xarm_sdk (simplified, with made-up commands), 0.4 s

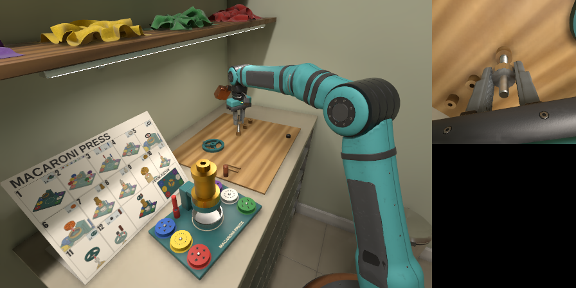R 700 -504 83, 0 0 -100, 55 83 0, 27. Camera 337 404 559, 41 -75 -52, -89 -46 -4
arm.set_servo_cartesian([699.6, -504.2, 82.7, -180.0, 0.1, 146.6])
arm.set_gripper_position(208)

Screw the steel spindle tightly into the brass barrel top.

arm.set_servo_cartesian([699.9, -504.4, 102.1, -180.0, 0.0, 146.6])
arm.set_gripper_position(4)
